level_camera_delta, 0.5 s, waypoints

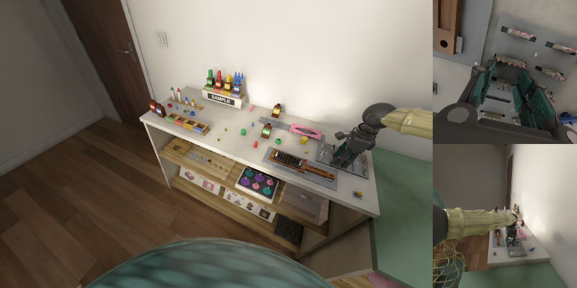R 549 558 460, 0 100 1, 49 -1 87, 42. Base. Head 10 45. Camera 593, 0 71 70, 100 0 0

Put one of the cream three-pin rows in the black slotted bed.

R500500500500500500472 B500500500
